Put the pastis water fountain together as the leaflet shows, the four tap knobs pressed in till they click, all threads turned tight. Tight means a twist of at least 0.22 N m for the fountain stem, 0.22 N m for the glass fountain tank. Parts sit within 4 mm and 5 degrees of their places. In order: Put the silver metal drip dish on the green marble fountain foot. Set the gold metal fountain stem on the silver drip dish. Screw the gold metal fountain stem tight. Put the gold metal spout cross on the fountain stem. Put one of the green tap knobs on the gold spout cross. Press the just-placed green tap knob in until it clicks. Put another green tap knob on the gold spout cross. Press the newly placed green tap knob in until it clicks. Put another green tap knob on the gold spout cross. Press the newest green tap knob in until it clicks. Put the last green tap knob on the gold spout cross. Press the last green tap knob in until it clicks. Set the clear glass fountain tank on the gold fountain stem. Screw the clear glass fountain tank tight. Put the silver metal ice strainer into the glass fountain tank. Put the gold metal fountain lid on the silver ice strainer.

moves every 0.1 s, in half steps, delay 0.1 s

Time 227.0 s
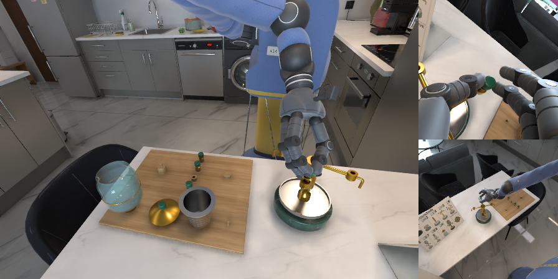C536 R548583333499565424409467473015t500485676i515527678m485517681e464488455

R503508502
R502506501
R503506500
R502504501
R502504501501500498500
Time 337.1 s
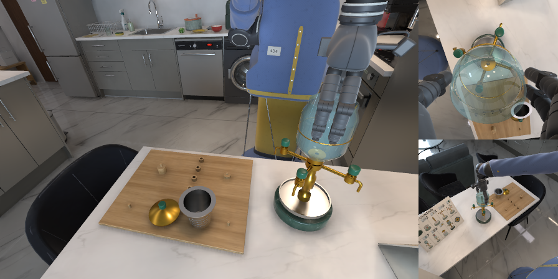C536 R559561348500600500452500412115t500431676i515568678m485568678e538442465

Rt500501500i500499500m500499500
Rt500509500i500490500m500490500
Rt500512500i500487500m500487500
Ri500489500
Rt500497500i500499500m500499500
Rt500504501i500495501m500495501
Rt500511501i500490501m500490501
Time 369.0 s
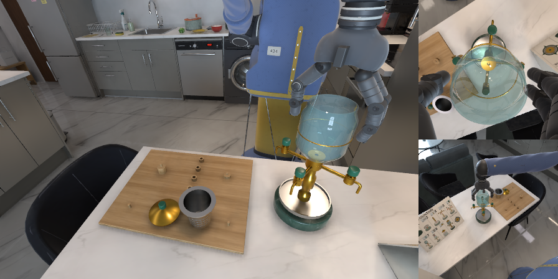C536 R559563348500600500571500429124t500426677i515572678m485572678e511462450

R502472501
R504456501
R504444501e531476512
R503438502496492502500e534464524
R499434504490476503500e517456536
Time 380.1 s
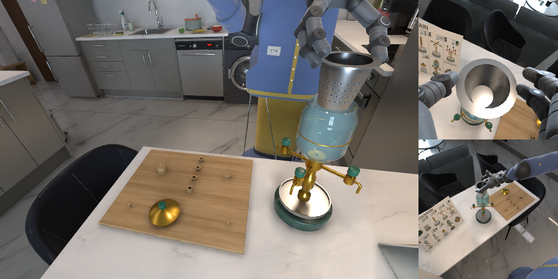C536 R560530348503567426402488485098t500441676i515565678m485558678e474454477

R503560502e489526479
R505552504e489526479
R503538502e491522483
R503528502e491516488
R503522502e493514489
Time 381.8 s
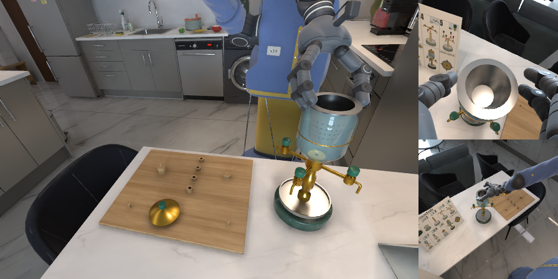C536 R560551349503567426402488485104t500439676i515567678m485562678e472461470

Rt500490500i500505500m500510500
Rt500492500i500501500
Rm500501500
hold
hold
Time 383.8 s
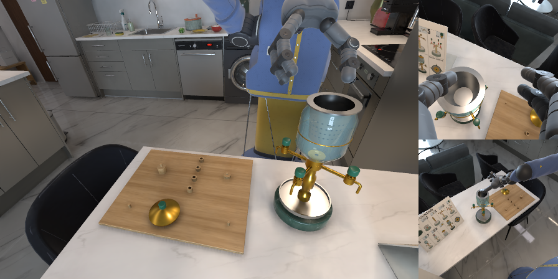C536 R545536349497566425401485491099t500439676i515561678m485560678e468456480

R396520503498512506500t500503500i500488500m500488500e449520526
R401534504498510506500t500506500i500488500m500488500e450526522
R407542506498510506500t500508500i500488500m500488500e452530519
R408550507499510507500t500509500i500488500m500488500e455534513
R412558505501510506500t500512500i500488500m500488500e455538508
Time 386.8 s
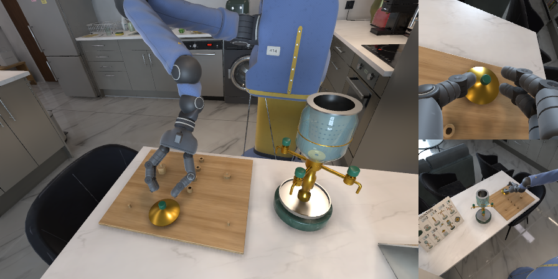C536 R458617351467566433406472518037t500470676i515529678m485529678e426506486

R493540479t500499500i500501500m500501500
R496530489500500500500t500504499i500497499m500497499
R499520494t500499501i500501501m500501501
R500508497t500499501
hold
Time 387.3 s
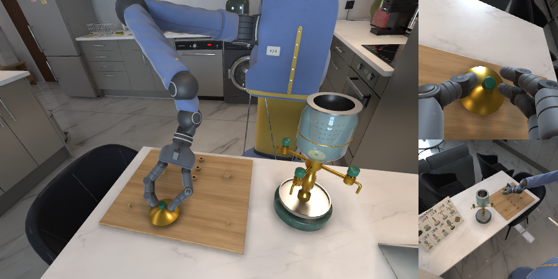C536 R456626346467567433406472518034t500472676i515528678m485528678e427513482

hold
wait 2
Rt500512500m500492501
hold
Rm500491501
Rm500489499
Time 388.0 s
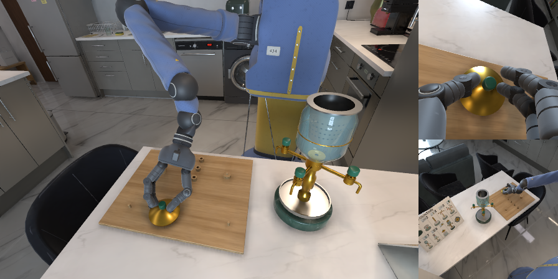C536 R456627346468567433406472518025t500479677i515529678m485524679e426513481

hold
Rm500487497
Rt500502500
Rt500504499m500489497
Rt500506498
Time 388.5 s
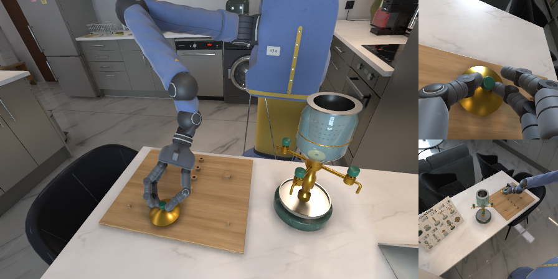C536 R456626346467567433406472518021t500480677i515529678m485517680e426513481

Rt500508497
Rt500510496
hold
R504492501
R513470503500496500500
R526444502500490500500
R542418505500488500500e502458520
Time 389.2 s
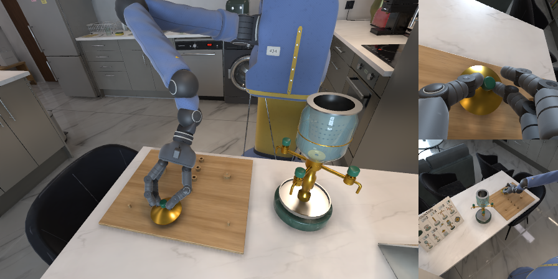C536 R457623347469567432405472516019t500482677i515529678m485517680e426512482

R555406505500486500500e509448517
R560402504500488500500
R561402507500490500500
R559404505500492500500
R562406505502492501500
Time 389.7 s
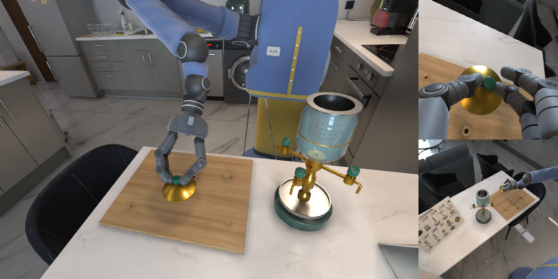C536 R472599348477566429404472506019t500482677i515529678m485517680e429499487

R563406504502492501500e523450503
R565404505500492500500e526446505
R566406506500492500500e526450505
R566408506500492500500e526454505
R568410504500492500500e529456502
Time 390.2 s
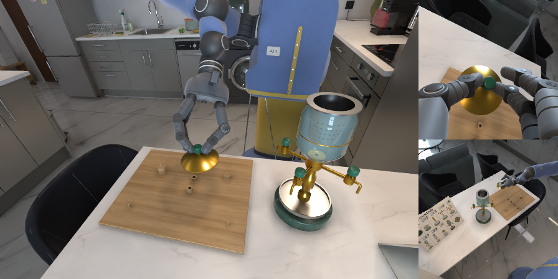C536 R489574349482566427404472498019t500482676i515529678m485517680e436484489

R570410504500492500500e530456501
R572414505502492501500e530456501
R573414507502492501500e533458500
R576418506500492500500e533460500
R579420506500490500500e536462500
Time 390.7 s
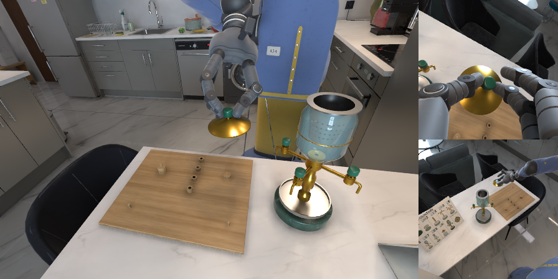C536 R508551350487566426405472491019t500482676i515529678m485517680e445470489

R585424505500490500500e536464495
R591434507501490498500e540468491
R598446508500488500500e539472485
R599466509500486500500e539480480
R589490506500488500500
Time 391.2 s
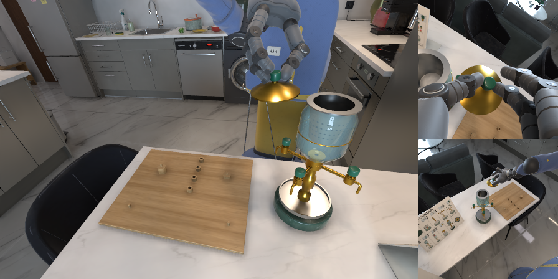C536 R532534351495566425406472481019t500482676i515529678m485517680e457460487

R569510506500490500500
R540510504
hold
hold
hold
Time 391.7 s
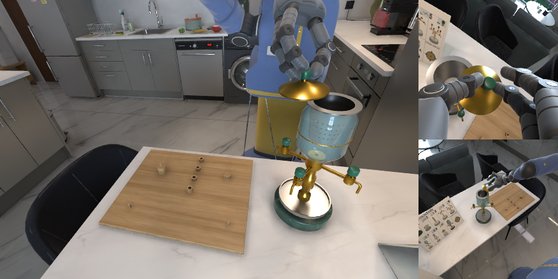C536 R543535352499567425407472476019t500482676i515529678m485517680e463458483

R504498501500498500500
hold
hold
hold
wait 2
R531500496500498503500
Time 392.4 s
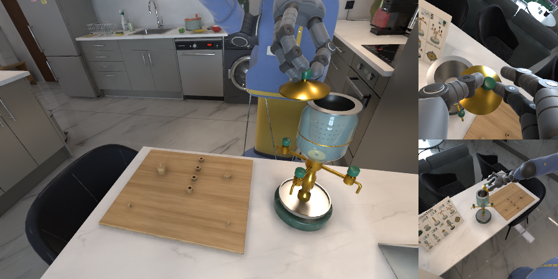C536 R544535352500567425407472475019t500482676i515529678m485517680e462458483

R559502490501496506500
R575506488501494508500
R571506490501492508500e554490466
R551512494
R527516498500498503500
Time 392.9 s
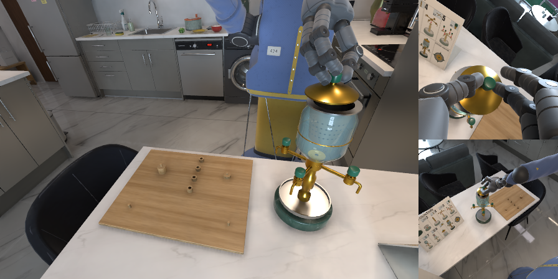C536 R558537349500567426410467471019t500482676i515529678m485517680e473455476

R510516500499498502500
R504512501
R503510502
R504508501
Rt500500501
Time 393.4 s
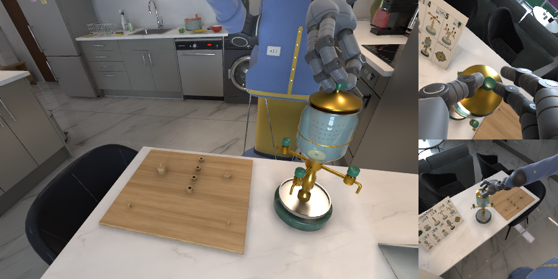C536 R560541349500567426411467470019t500482676i515529678m485518680e475456473

Rt500499501
hold
Rt500502500
Rt500504499
Rt500506498
Rt500502499m500493498
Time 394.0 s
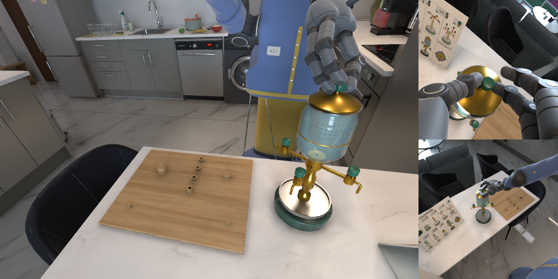C536 R560542349500567426411467470020t500480678i515529678m485516680e475457473

Rt500501500m500497499
Rt500499500i500501500m500501500
Rt500497500i500503500m500502500
Rt500496500i500504500m500503500
Rt500495500i500505500m500504499
R503498502t500488500i500511500m500515498
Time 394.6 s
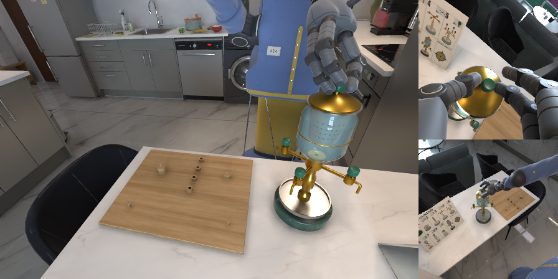C536 R560542348500567426411467470027t500477678i515532678m485520680e475457472

Rt500489499i500509500
Ri500504500m500510499
Rt500497499i500498499
R503494500i500495500
R504478501t500501500i500493500
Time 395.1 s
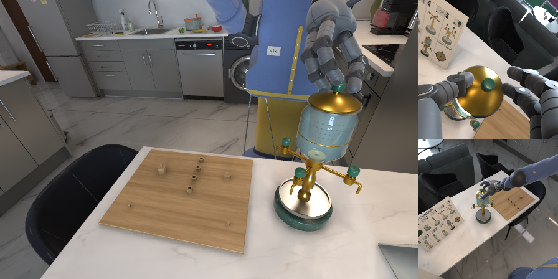C536 R560542349500567426411467470048t500465677i515539678m485533679e475457473

R504460505
R504444521m500499500
R502438540
R504444564e489466550
R502458582
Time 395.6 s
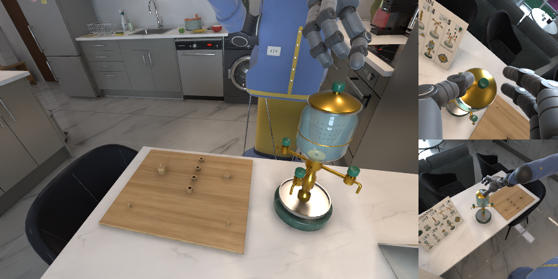C536 R560530354500567426411467470044t500466677i515533678m485533679e475452478

R504468592
R503476591
R503486581
R504490564
R504496534
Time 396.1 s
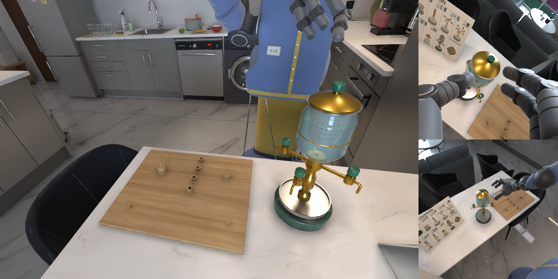C536 R560523377500566425411466470044t500466677i515532678m485532679e470445493

R504498511
Re502498504
hold
hold
hold
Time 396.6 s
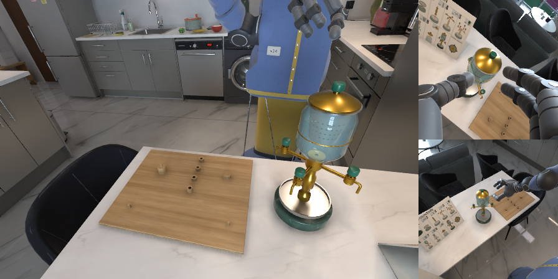C536 R560523380500567426411467470044t500466677i515532678m485532679e470443496

hold
hold
hold
hold
hold
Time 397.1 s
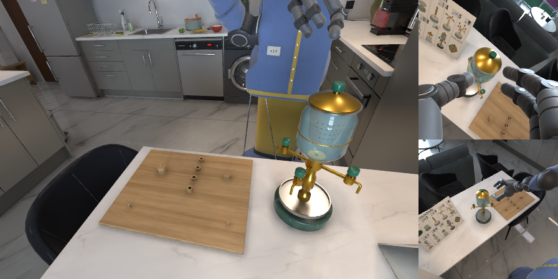C536 R560523380500567426411467470044t500466677i515532678m485532679e470443496

hold
hold
hold
hold
hold
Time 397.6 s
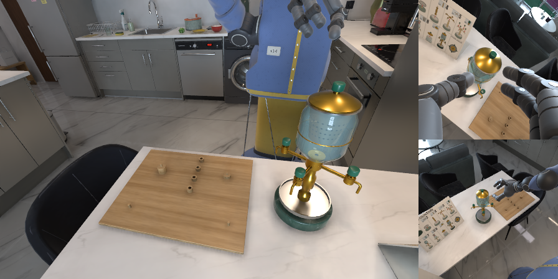C536 R560523380500567426411467470044t500466677i515532678m485532679e470443496

done
